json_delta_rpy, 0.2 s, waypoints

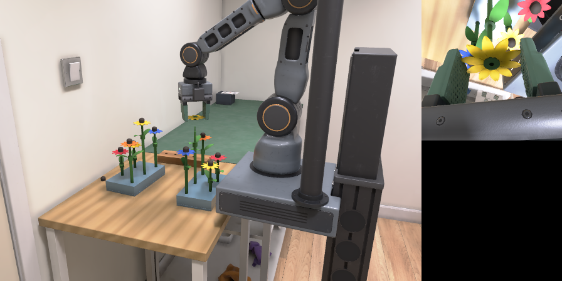R 323 5 266, 0 -1 -100, -77 -64 1, 56. Base. Camera -130 997 544, 36 -88 -31, -93 -38 1

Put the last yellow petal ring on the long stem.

{"arm": {"position": {"x": 0.1, "y": 1.5, "z": -2.1}, "grip": 0.55}}
